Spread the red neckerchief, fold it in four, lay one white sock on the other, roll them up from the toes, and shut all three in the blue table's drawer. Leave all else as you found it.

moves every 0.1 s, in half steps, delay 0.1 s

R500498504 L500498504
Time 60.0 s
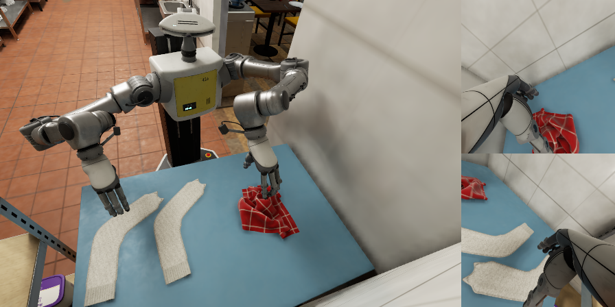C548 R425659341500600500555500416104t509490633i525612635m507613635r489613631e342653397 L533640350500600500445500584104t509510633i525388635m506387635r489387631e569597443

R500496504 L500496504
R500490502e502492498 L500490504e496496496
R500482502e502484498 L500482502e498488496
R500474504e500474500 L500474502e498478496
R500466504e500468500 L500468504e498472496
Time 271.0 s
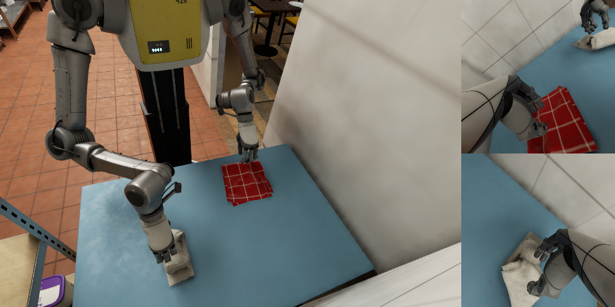C548 R466681316493599515539517409050t513518634i525584635m507584635r489584631e384637376 L528666396500600500464500593028t515472634i525427636m507427635r489427632e542641501

R485504549467514488500
R485504547469512488500
R489504541471510490500e473520566
R492504535477508492500
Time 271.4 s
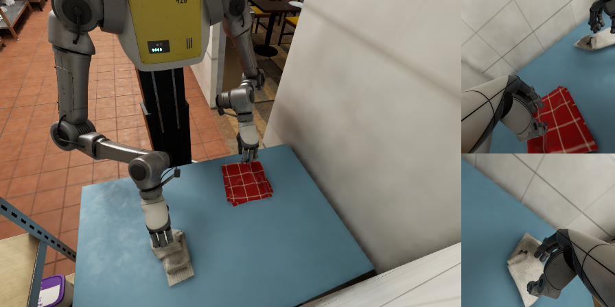C548 R463681324502600493531493405050t513518634i525584635m507584635r489584631e377643392 L528666396500600500464500593028t515472634i525427636m507427635r489427632e542641501

R496504522486506495500
R497502512
R498502504498500498500
hold
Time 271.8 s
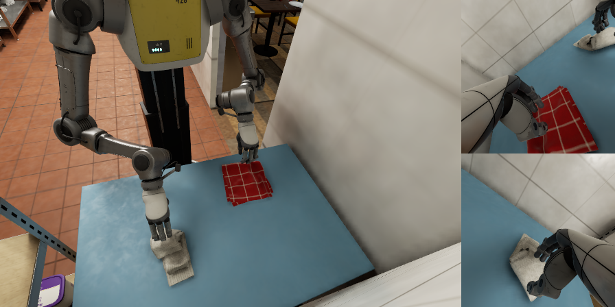C548 R463682326504599487528486405050t513518634i525584635m507584635r489584631e375644397 L528666396500600500464500593028t515472634i525427636m507427635r489427632e542641501

hold
hold
R502516498500502500500
R505534492
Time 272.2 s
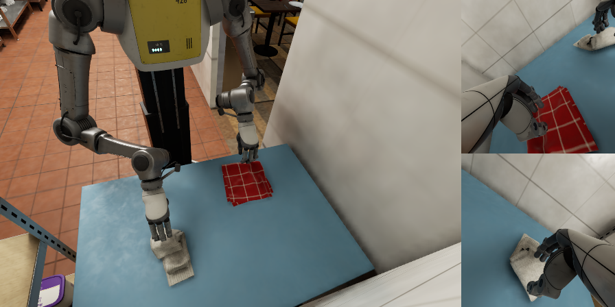C548 R463683326504599487528486405050t513518634i525584635m507584635r489584631e375644397 L528666396500600500464500593028t515472634i525427636m507427635r489427632e542641501

R505542490498504500500
R505540490
R505538492
R504530494500502500500
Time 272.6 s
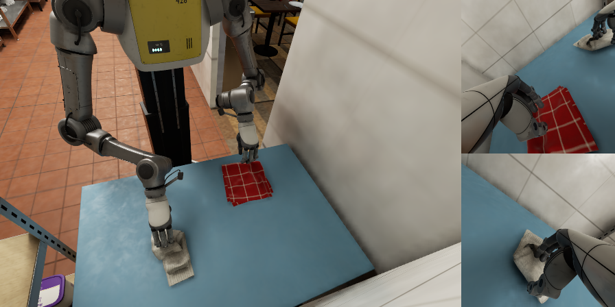C548 R464692323504599486526486405050t513518634i525584635m507583635r489584631e379645398 L528666396500600500464500593028t515472634i525427636m507427635r489427632e542641501

R502518498
hold
Rm500502501
hold
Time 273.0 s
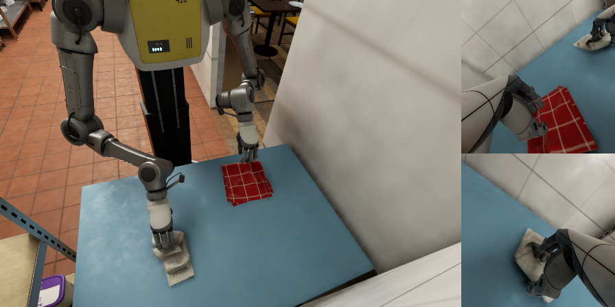C548 R465693323504599485525485404049t513518634i524582635m506583634r489584631e380645398 L528666396500600500464500593028t515472634i525427636m507427635r489427632e542641501

R498508500t500503500i500499500m500500501r500499500
R498506498500500500500t501506500i500496500m500496501r500495500
R498504498
R500504498498500500500t501505500i500497501m500497501r500496500
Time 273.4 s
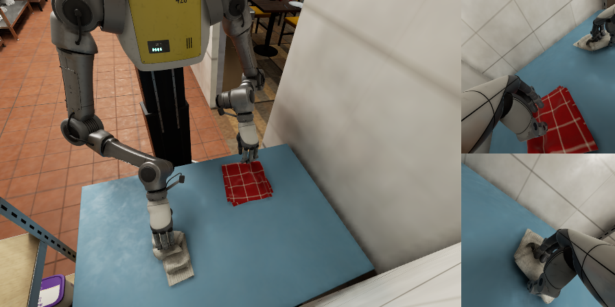C548 R465693322504599484525483405040t514523634i524579635m506579635r489580631e380645398 L528666396500600500464500593028t515472634i525427636m507427635r489427632e542641501

R500504498498500500500t501504500i500497501m500496501r500496500
R498506498498500498500t501504500i500496500r500496500e498498494
R498506498498500498500t501504500i501495500m500496501r500496500
R498506496496500498500t501504500i501495500m500496500r500496500
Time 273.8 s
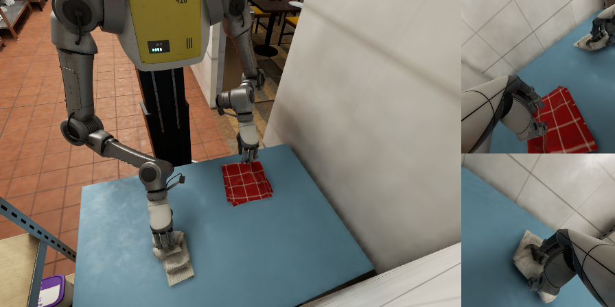C548 R465692321505598481525480405032t515526634i525575635m506575635r489576631e379645398 L528666396500600500464500593028t515472634i525427636m507427635r489427632e542641501

R500506498494500498500t501504500i500496500m500496500r500496500
R500506498494500498500t501504500i500495500m500496500r500496500
R500506498494500498500t501505500i500495500m500496501r500496500
R498506498492500499500m500496501r500496500
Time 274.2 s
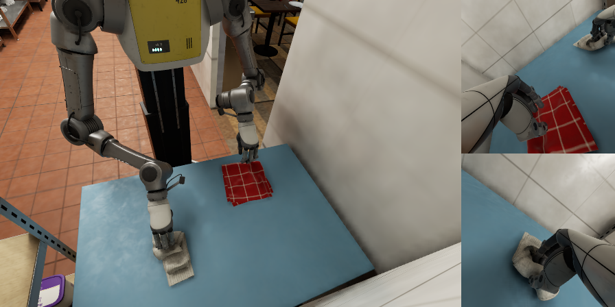C548 R466692320506597475525474407022t515531634i525568635m506569635r489570631e379646399 L528666396500600500464500593028t515472634i525427636m507427635r489427632e542641501

R498506498488500497500t501505500i500495500m500496501r500496500
R498506498486500495500t501505500i500495500m500495500r500496500
R498508498484500495500t501505500i500495500m500495500r500496500
R498508498t501506500i500494500m500495500r500496500
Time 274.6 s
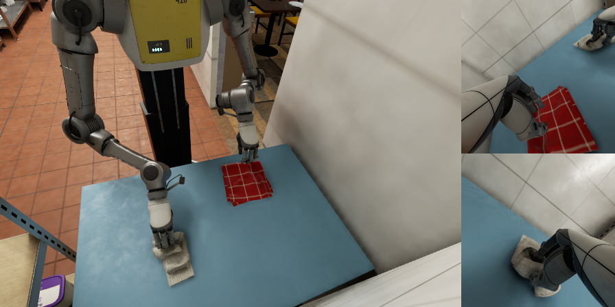C548 R466693319509593465524464410015t516533635i525564636m506564635r489566631e379646402 L528666396500600500464500593028t515472634i525427636m507427635r489427632e542641501

R500508498496500498500t501507500i500494500m500495500r500496500
R500508496t501508499i500493499m500495500r500496500
R500510496t501503499i500492499m500499500r500495500
R498510496500500500500t501511497i499494498m500497499r500493500
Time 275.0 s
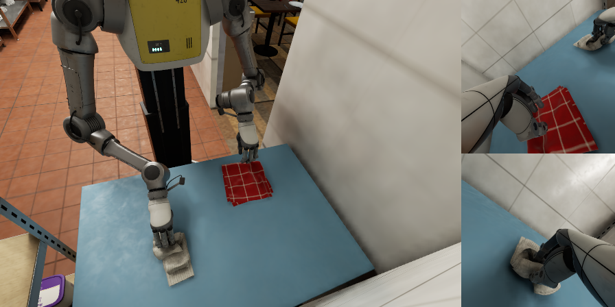C548 R466693318509593463524462410011t516534636i526560637m506562636r489561631e379646402 L528666396500600500464500593028t515472634i525427636m507427635r489427632e542641501

Rt502517495i498491497m500496498r500493500
R498510500t503522493i498490495m500495498
Rt502520494r500497500
Rt502519494i498490496
Rt502519494
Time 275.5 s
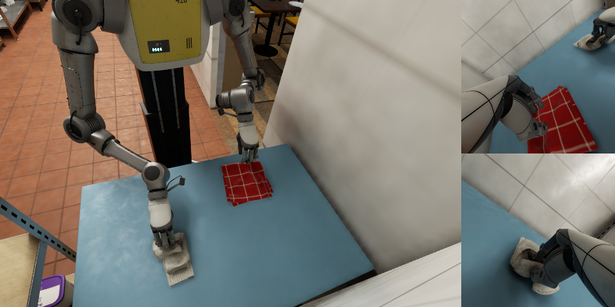C548 R466693318509592463524462411006t516538635i526560636m507561635r489555632e379646402 L528666396500600500464500593028t515472634i525427636m507427635r489427632e542641501

Rt502518494
Rt502518494
R498504498504500502500t502518494
R499484492516500505500t502518494
R503462484529498508500t502518494e504486448
R508450473535496510500t502518494e511478425
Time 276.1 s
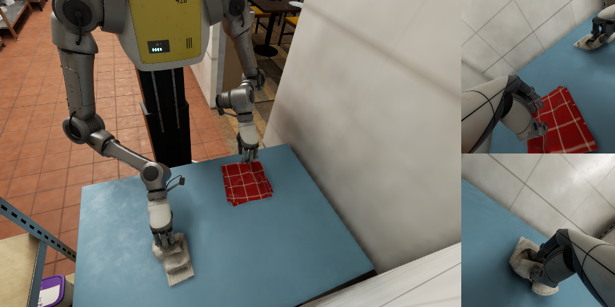C548 R466690317507596472525471407005t517538635i525559636m507561635r489555632e380645398 L528666396500600500464500593028t515472634i525427636m507427635r489427632e542641501

R512450469537492511500t502518494
R514458465537490511500t502518494
R515466461537488511500t502518494
R517476459535488512500t502518494
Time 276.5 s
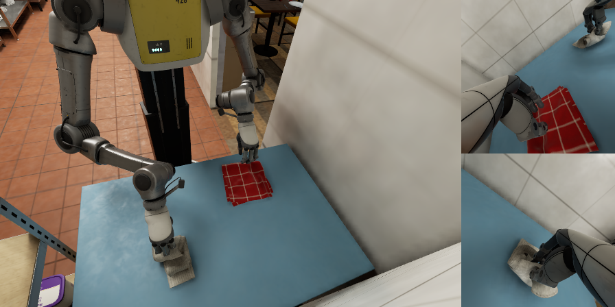C548 R469682311500600498532498405005t517539635i525559636m507560635r489555632e384640381 L528666396500600500464500593028t515472634i525427636m507427635r489427632e542641501

R517486455535488514500t502518494
R517498455535490514500t502518494m499496499
R517508457533490514500t502518494
R516518465533490514500t502518493i498490496
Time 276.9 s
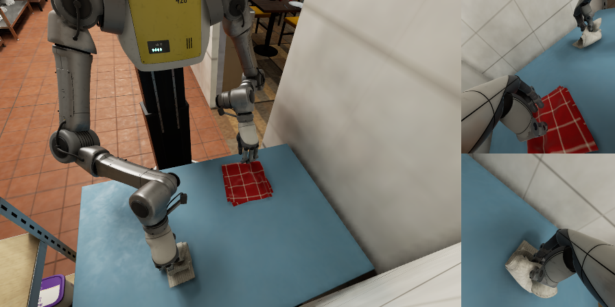C548 R472682302490597522538524411005t517539635i525559636m506560635r489555632e395631365 L528666396500600500464500593028t515472634i525427636m507427635r489427632e542641501

R512526471533492516500t502518494r500499500
R508530477531494514500t502518494m500496498
R507530483527496512500t502518494
R503518492517500509500t502518494
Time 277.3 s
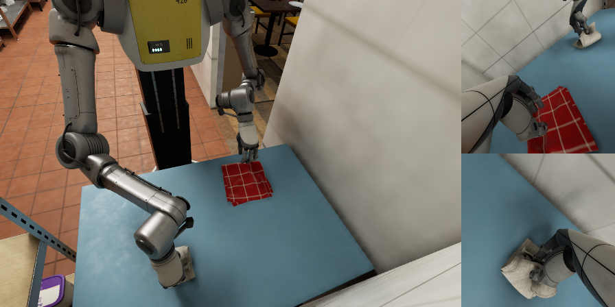C548 R474688298479588543539548421005t517539635i526559635m506560635r489554632e409623355 L528666396500600500464500593028t515472634i525427636m507427635r489427632e542641501

R500504498504500504500t502518494
Rt502518494
Rt502518494
Rt502518494
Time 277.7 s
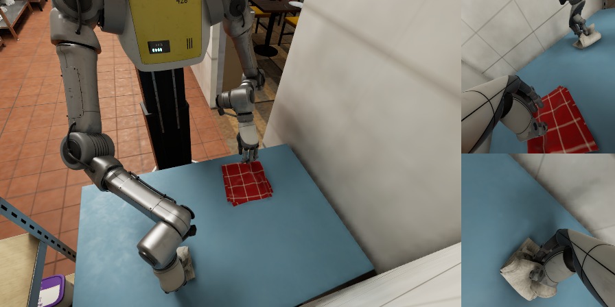C548 R474689298478587545538550422005t517539635i526559635m506560635r489554632e411622355 L528666396500600500464500593028t515472634i525427636m507427635r489427632e542641501

Rt502518494
Rt502518494
Rt501513495i498495498m500500499r500504500
R498496502t499497499i499509501m501511501r500516501
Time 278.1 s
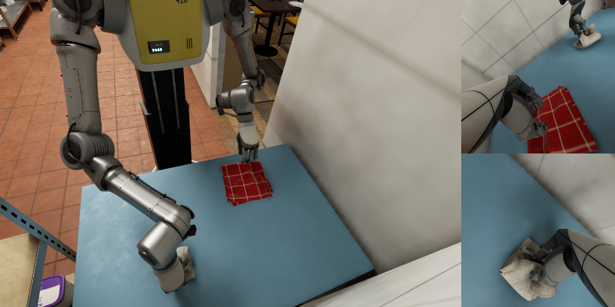C548 R474689297478587545538550422005t517539635i525559636m506560635r489555632e411622355 L528666396500600500464500593028t515472634i525427636m507427635r489427632e542641501

R498494502t497483499i499518500m500518500r500526500
Rt497479500i500522500
R500496502t497481500i500518499m500514500r500511499
R500494502t499492500i500509500r500507499
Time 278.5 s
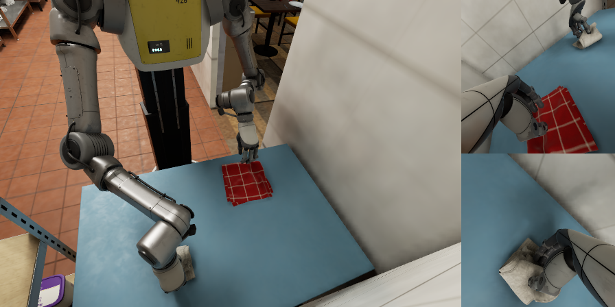C548 R474688297478587545538550422047t513518634i525583635m506581635r489580632e411622355 L528666396500600500464500593028t515472634i525427636m507427635r489427632e542641501

R500484500494500496500
R500472498485500493500
R500466500477500488500
R498464504471500486500
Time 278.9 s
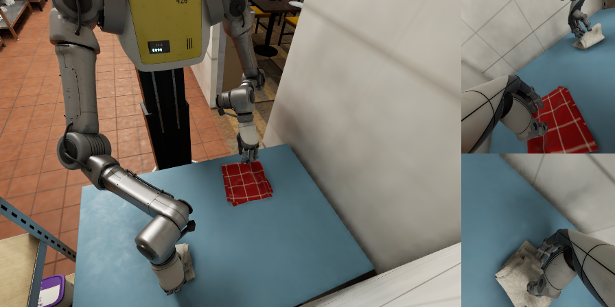C548 R475683296483593534541538417050t513517634i525584636m507584635r489584631e406624356 L528666396500600500464500593028t515472634i525427636m507427635r489427632e542641501

R495472514467500484500e440528530
R490486527467500484500
R485498539469500484500
R483504545469500484500
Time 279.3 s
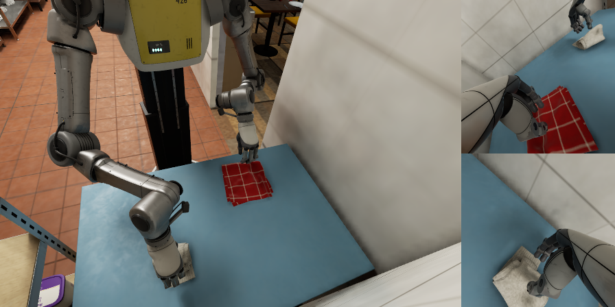C548 R473680300492599514543516411050t513517634i525584636m507584635r489584631e393631365 L528666396500600500464500593028t515472634i525427636m507427635r489427632e542641501

R483506547469500484500
R483506545469500484500
R487504539473498486500
R490504533479498489500
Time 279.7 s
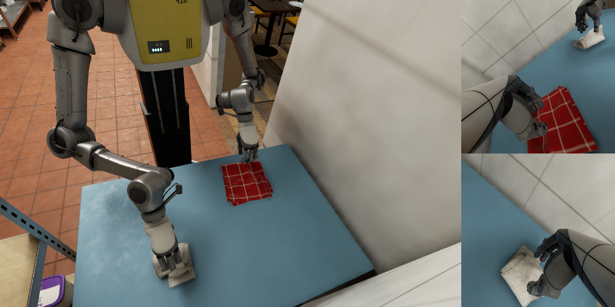C548 R471681308504600491544490411050t513517634i525584636m507584635r489584631e382638379 L528666396500600500464500593028t515472634i525427636m507427635r489427632e542641501

R493504521488500495500
hold
hold
hold
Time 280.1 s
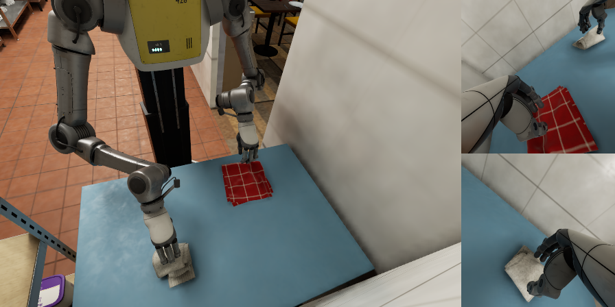C548 R470682310505599487544486411050t513517634i525584636m507584635r489584631e380640383 L528666396500600500464500593028t515472634i525427636m507427635r489427632e542641501

R500516502500500498500
R500534504
R500544506
R502542504
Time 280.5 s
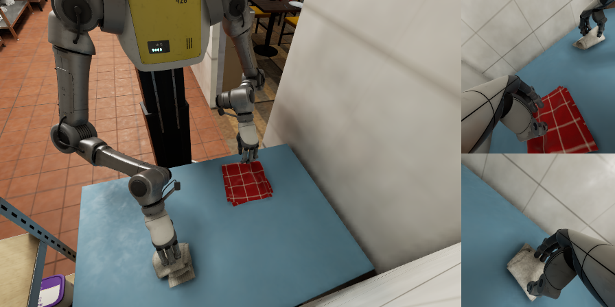C548 R471689310506599488544486411050t513517634i525584636m507584635r489584631e381641385 L528666396500600500464500593028t515472634i525427636m507427635r489427632e542641501

R502538502498500498500
R500532504
R498520504e502502502
hold
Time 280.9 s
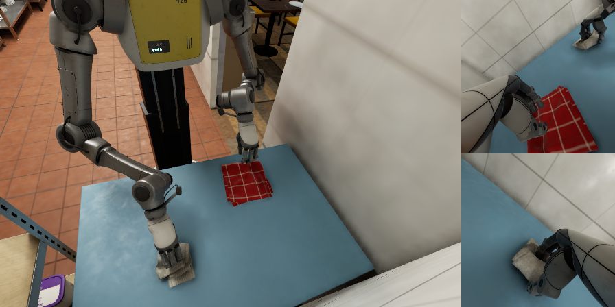C548 R471693310507599486543484411051t513517634i524584636m506584635r489585631e382642387 L528666396500600500464500593028t515472634i525427636m507427635r489427632e542641501

hold
hold
Rt500502500i501499499m500501501
R500504500t501505500i500496500m500497501r500496500
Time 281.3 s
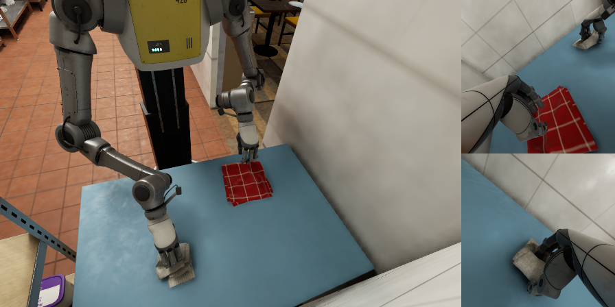C548 R471693310507599486543484411049t513518634i525584635m506584635r489584631e382642387 L528666396500600500464500593028t515472634i525427636m507427635r489427632e542641501

R500504498500500500500t501506500i500495500m500496501r500495500
R500504498498500498500m500496500r500495500
R500504500498500498500t501504500i500495500m500495500r500495500
R500504500498500498500t501504500i500495500r500495500
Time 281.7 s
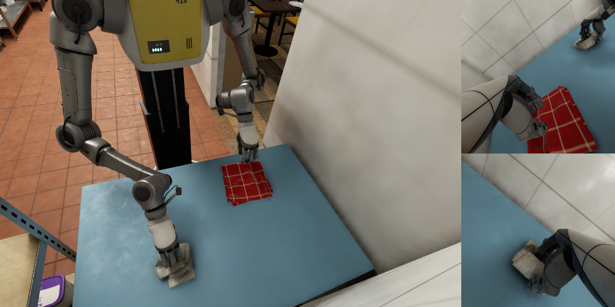C548 R471693309509598484543482412040t514523634i525580635m506579635r489579631e382642388 L528666396500600500464500593028t515472634i525427636m507427635r489427632e542641501

R500504498498500498500i500495500m500496501r500495500
R500506498496500498500t501504500i500495500m500496501r500495500
R500506498494500498500t501504500i500495500m500496500r500495500
R500506500494500496500t501504500i500494500m500495500r500495500
